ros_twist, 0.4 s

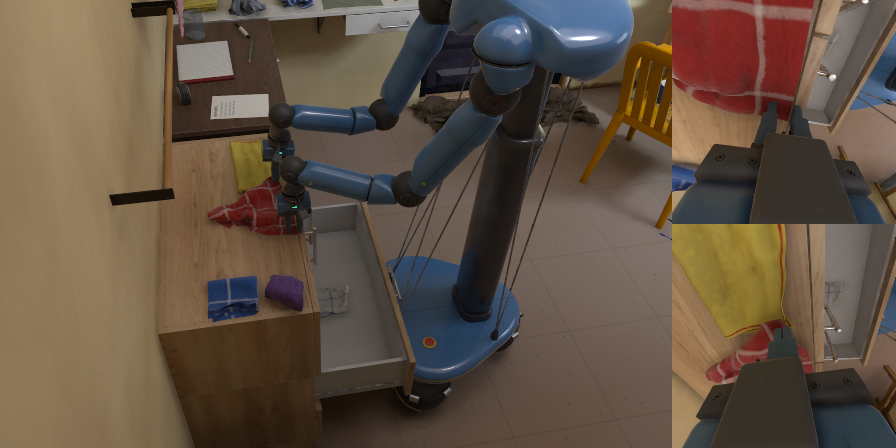R 561 -164 852, 13 0 -99, -99 -1 -13, 1. L 531 36 813, 2 0 -100, -100 0 -2, 22. Base. Camera 643 1333 2124, -13 -70 -71, -98 17 1

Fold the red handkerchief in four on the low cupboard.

right_twist: {linear: {x: 0.000, y: 0.000, z: 0.000}, angular: {x: 0.00, y: 0.00, z: 0.00}}
right_gripper: {position: 0.001}
left_twist: {linear: {x: 0.011, y: 0.000, z: 0.000}, angular: {x: 0.00, y: 0.00, z: 0.00}}
left_gripper: {position: 0.014}
cmd_vel: {linear: {x: 0.000, y: 0.000}, angular: {z: 0.000}}
